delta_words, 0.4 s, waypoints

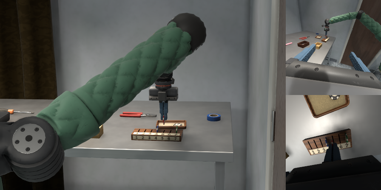R 70 534 1842, 0 100 0, 98 0 -18, 2. L -650 377 1713, 100 7 2, 2 5 -100, 110. Camera 619, -1 23 97, 100 3 0

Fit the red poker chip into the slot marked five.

R down 19 tipaway 0 close 2 L left 1 tipaway 0
